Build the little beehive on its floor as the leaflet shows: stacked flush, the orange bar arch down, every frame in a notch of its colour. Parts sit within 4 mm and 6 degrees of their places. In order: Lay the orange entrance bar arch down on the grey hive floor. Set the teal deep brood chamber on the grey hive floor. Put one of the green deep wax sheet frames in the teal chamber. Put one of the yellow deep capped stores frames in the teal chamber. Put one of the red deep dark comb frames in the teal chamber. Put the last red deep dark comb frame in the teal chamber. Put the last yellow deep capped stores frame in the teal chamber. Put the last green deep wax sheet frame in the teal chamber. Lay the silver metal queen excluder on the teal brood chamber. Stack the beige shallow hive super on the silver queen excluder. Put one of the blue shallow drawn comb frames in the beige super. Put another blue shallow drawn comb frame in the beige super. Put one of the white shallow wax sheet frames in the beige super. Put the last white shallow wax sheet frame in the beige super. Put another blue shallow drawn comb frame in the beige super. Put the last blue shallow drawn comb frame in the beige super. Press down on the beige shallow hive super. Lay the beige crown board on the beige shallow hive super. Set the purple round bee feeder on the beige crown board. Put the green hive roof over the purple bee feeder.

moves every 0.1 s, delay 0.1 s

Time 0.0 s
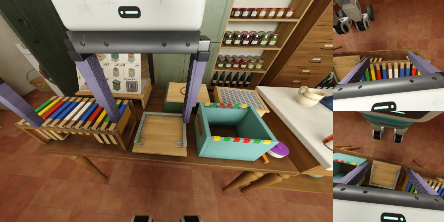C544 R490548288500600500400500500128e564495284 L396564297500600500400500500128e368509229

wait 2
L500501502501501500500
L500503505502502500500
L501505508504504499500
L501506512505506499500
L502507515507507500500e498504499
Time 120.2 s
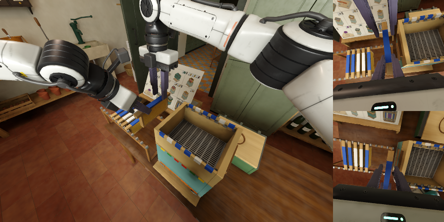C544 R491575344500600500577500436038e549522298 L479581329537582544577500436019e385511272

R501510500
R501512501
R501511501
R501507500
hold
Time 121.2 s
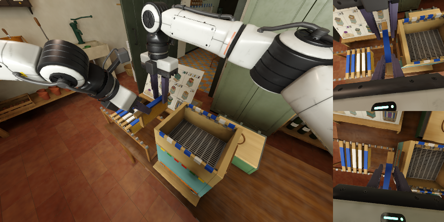C544 R492581344500600501577500436023e551525299 L479581329537582544577500436019e385511272

hold
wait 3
L500500499500500500512
hold
hold
hold
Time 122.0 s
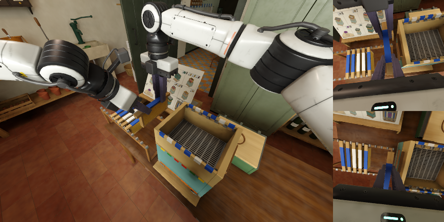C544 R492581344500600501577500436019e551525299 L479581328536582544577500436031e385511272

L500495500
L500487500
R501495499 L499479501
R501487499 L498472502
R505478497e503485496 L493474506
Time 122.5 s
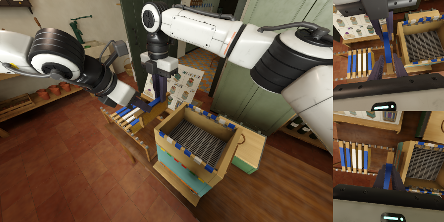C544 R492578344500600501577500436019e551524299 L478572329536582544577500436031e385509270

R510471493 L488483510
R518470489 L481496516500500500497
R526475483 L472509524e487513494
R533482478498499501500 L467520528e487516495
R539490474 L468526527e488519497
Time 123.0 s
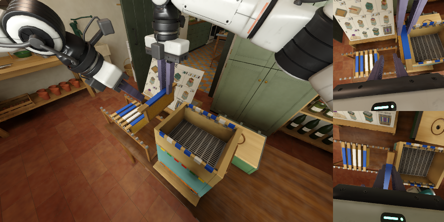C544 R501565338500600501577501436019e565516297 L468571337537582544577500436028e380514267

R542497472 L471532524e490520499
R543502472e549498486 L475538521e493519501
R544505472e548495481 L480543517e495518503
R543506472e546499479 L485546513e497518505
R543507472e544505479 L489549509501500500497e499518505
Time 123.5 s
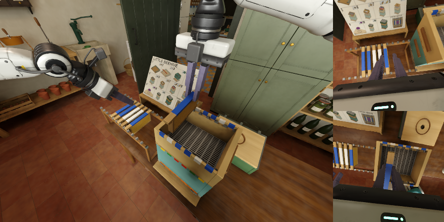C544 R527565321499600501577501436019e592515288 L454594350537582544577500436028e376525268

R543507472e542509477 L493550505500500500497e501517508
R542506473e539510475 L496548503e503516509
R540506474e535510474 L499546501e504516509
R533505479 L500538500e504513508
R522503485 L500527500
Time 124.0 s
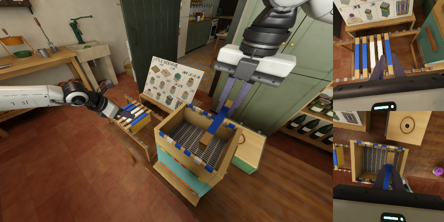C544 R547568308499600501577501436019e613521274 L452618351537582543576500436025e378534273

R512502491499500499500 L499515500
R505501497 L499506500
hold
hold
hold
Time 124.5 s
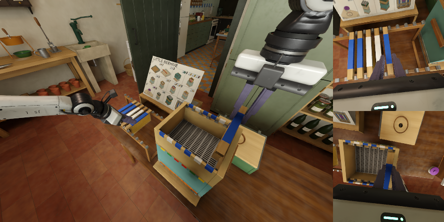C544 R551569305500600500577500436019e615521272 L452623351537582544577500436025e378535274

R500499500498500502500
R500499500496500504500
R500499500495500504500
R499499500495499503500
R499499500
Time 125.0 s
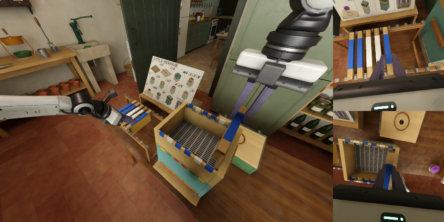C544 R551569305495600494577500436019e616523272 L452623351537582544577500436025e378535274

R500500500500500501500
hold
hold
R499511500499500500500 L500506500
R498523501 L500513500
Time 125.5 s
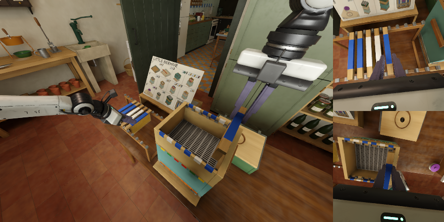C544 R551569305494600493577500436019e616524272 L452623351537582544577500436025e379535274

R499532501501500499500e503509500 L501516500e499515501
R500535501502500498500e504509499 L500513500501500500475
R500533500502500498500 L499508500
R501527500502500499500
R500516500
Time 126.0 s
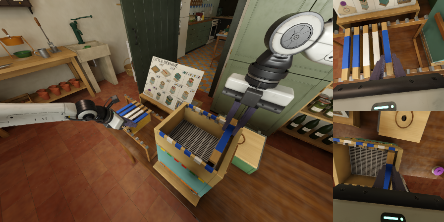C544 R551587306497600495577499436019e618530272 L452630351537582544577500436023e379540275

R499507498
R499504498
R501505499498500501500 L500500500
R501508499497500502500
R501510500498500502510
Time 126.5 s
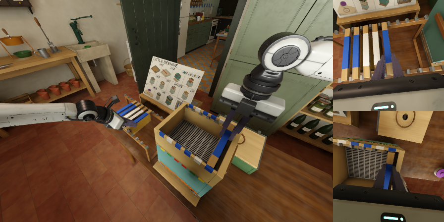C544 R551592305495600493577499436019e618532271 L452630351537582544577500436019e379540275

R500507501499500501504
R499503502
hold
hold
hold
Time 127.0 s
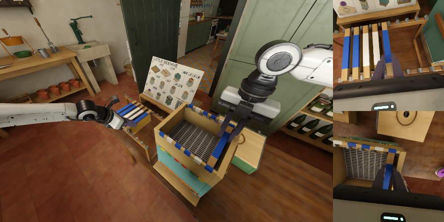C544 R551594305495600493577499436023e618533272 L452630351537582544577500436019e379540275

hold
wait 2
R500490500 L500492500
R499480500 L500482500
R495476502 L500468500
R490477506500500500503e490486508 L500460499
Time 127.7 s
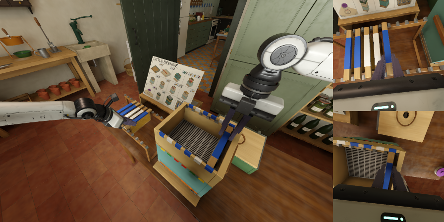C544 R550588306495600493577499436023e617531272 L452624351537582544577500436019e377538273

R478479514501500499500 L500458500
R467482521501500499507 L502461499e497484493
R459487526502500499500 L507466494e499484495
R455490529502500499505 L515469488
R454490529502500499500 L524470481
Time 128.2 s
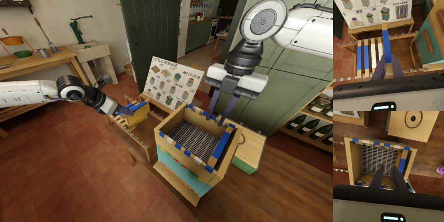C544 R535579316496600494577499436035e600523286 L454603349537582544577500436019e376529270

R454490529502500499500 L530470476
R455490529502500499500 L533471473
R455490529503500500500e450491514 L533473473
R455491530503500500500e447491510 L531474475e512480506
R456492530503500499500e443494507 L528476477e513480505
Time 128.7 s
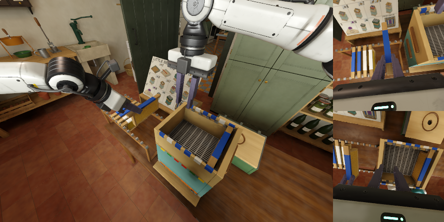C544 R509573332498600497577499436035e571518296 L471588336536582545577501436019e381520272

R460496527e446499504 L521482482
R466502522502500500500e454503501 L513489488
R478509515502501500500 L507495495
R489512509
R497508505502500500500 L501499500
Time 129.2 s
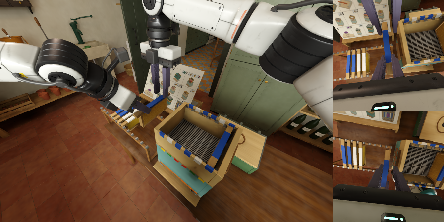C544 R492574343500600499577499436035e549520298 L479580329537582544577500436019e384515273

R500503502
hold
R500500500500500500500
hold
hold
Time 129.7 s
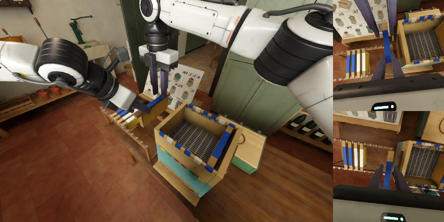C544 R491575344500600500577500436035e549520298 L479580329537582544577500436019e384515273

R501505500
R501510500
R501512500
R501511500
L500500500
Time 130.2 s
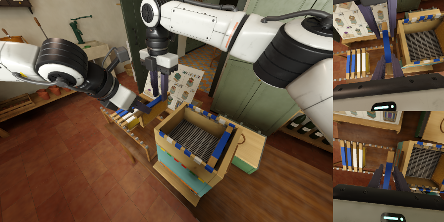C544 R492580344500600500577500436035e551522298 L479580329537582544577500436019e384515273

hold
R500500500
R500500500500500501465
hold
R500500500500500500500
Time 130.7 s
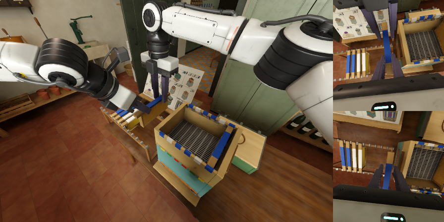C544 R492580344499600500577501436035e551523299 L479580329537582544577500436019e384515273

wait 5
L500500500500500500512
hold
hold
hold
hold
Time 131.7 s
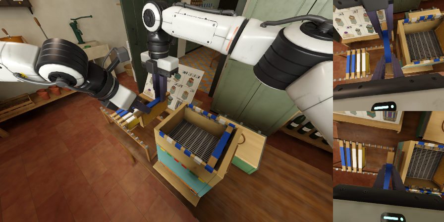C544 R492580344499600500577500436019e551523299 L479580329537582544577500436031e384515273

hold
L500495500
L500487500
R500496499 L499479501
R501488499 L498474502
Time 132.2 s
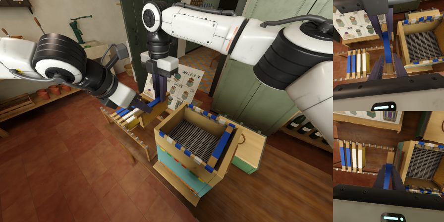C544 R492580344500600500577500436019e551523299 L479575329537582544577500436031e384514272

R504480498 L494478504
R508473495 L488488510
R514473491e514484496 L480502516500500500497
R521477488e523484496 L473516522
R527482484 L468526526
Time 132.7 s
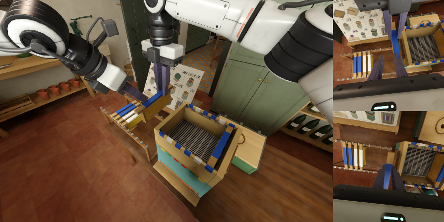C544 R496568341500600501577501436019e558516297 L472570334537582544577500436029e380516269

R533489481 L469530527
R537495478 L469533526
R540501476 L471535524e494515498
R542505475e546502488 L473537522
R543507475e545503485 L476540520500500500497
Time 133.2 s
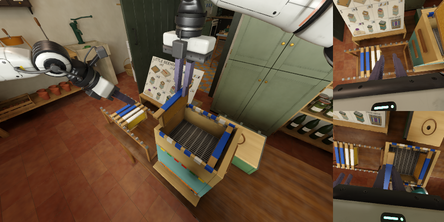C544 R516565330499600501577501436019e583515292 L456588348537582544576500436028e375526268

R541508476e542506484 L479543517500499500497
R537508478e537507483 L482546514
R531506482499501499500 L486546511
R522504488 L491545507
R512502493 L495537504
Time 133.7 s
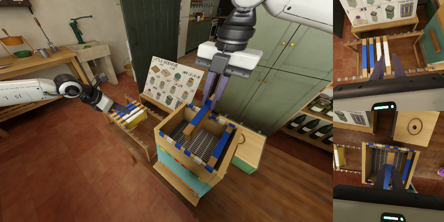C544 R536568318500600501576501435019e601518283 L446613356537582544577500436025e376536271

L498527502
L499515501
R500500500 L500506500
L500501500
hold
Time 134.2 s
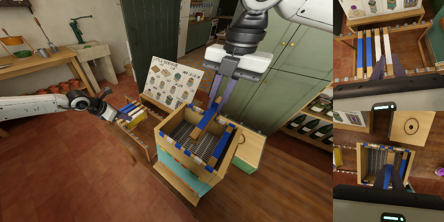C544 R538569317500600500576500435019e602518283 L445623357537582544577500436025e377540273

hold
R500499500498500502500
R500499500496499503500
R500499500495499505500
R500499500494500505500
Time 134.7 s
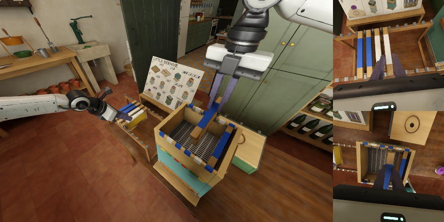C544 R538569317496600495577500436019e603520283 L445623357537582544577500436025e377540273

R500499499495500505500
R499500500496500503500
R499500500
hold
hold
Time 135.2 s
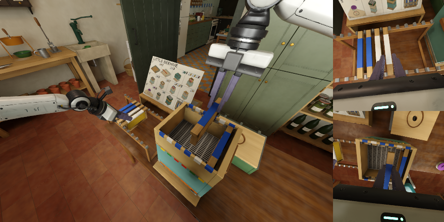C544 R537568317491599489577500436019e603521283 L445623357537582544577500436025e377540273

hold
R500511500 L500506500
R500524500 L500513500
R501533500501500500500e506511499 L499516500
R501535500502500499500 L500514500500501500475
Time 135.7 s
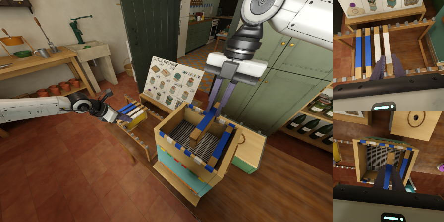C544 R537578317491599490577500436019e605525283 L445627357537582544577500436025e377541273

R501532500502500498500 L500508500
R500526500502500499500 L500503500
R499515500
R499507499
R499509499498500501500
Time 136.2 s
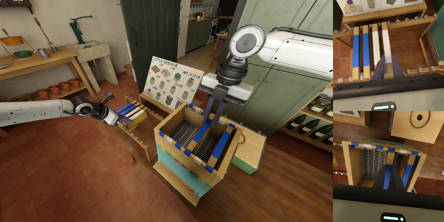C544 R537589317493599493577501436019e606530283 L445630357537582544576500436019e378542274

R500515500497500502510
R501512500497500502506
R501504500499500501500
hold
hold
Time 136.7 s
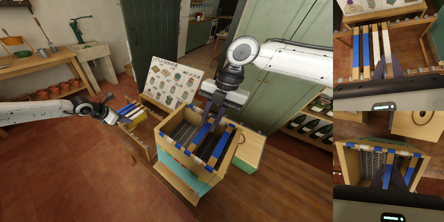C544 R538594316491599489577500436025e607533283 L445630357537582544576500436019e378542274

hold
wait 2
R499491500 L500490500
R499482500 L500478500
R497477502 L500464500e496485494
R493477504501500499504 L501456499e496481493
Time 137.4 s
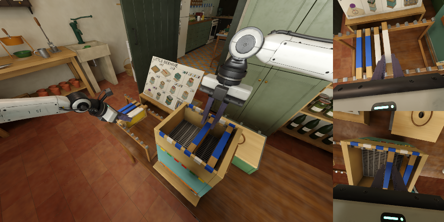C544 R537587317491599489577500436025e606530284 L445621357537582544577500436019e376539272

R481478511502500498500 L501456499
R469481518502500498508e468484517 L504462497
R461484523502500498500e458484520 L513467490
R458487525503500498508e453488520 L523470481
R457488525503500498500e450489517 L532471474
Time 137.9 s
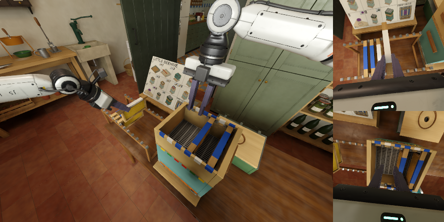C544 R520577327495600493577500436036e587522293 L450600352537582544577500436019e375531269

R456487525503500498500 L537473470
R456488526504500498500 L538474468
R457490526504500498500 L538475468e510480506
R462495523503500499500 L536476470
R469502519503500499500 L533478473
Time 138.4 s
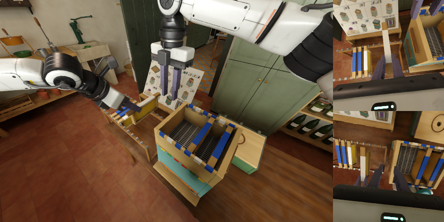C544 R497572340499600497577499436036e557519298 L471586335536582544577501436019e380521271

R480509513503500499500 L526483479
R490511507 L518488486
R497508503 L509495493
hold
L500500500
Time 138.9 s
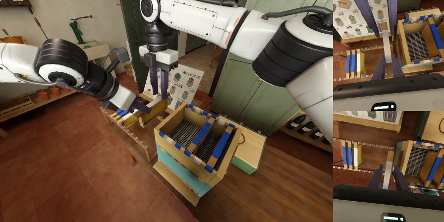C544 R491575344500600500577500436036e549521298 L479581329537582544576500436019e383517274

hold
R500501500
R501505500
R501510500
R501511500
R500510500
